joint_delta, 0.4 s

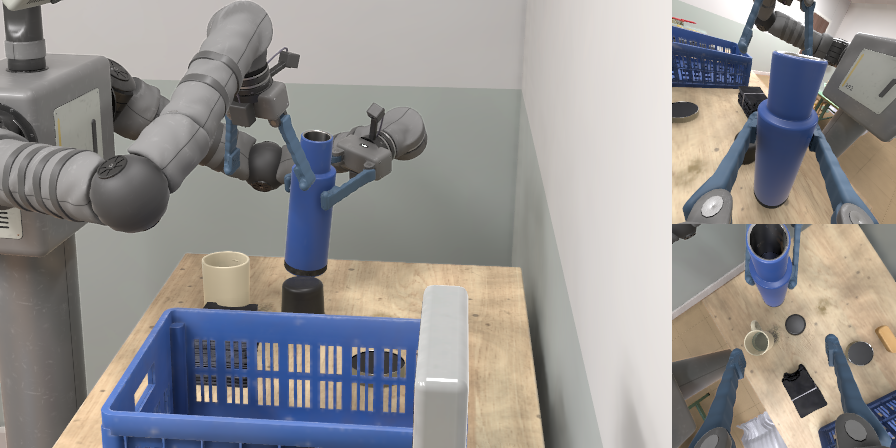R joints 91 34 -60 113 -119 120 -31, 443 -51 1166, 7 34 -94, 96 -29 -4, 124. L joints 53 31 -34 81 -94 126 -104, 477 93 1096, -52 -82 -22, -85 50 16, 70. Camera 880 -1697 1656, -19 93 -32, 98 20 0

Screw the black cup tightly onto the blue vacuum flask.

R518380325386420519414500 L640393376165468570204490
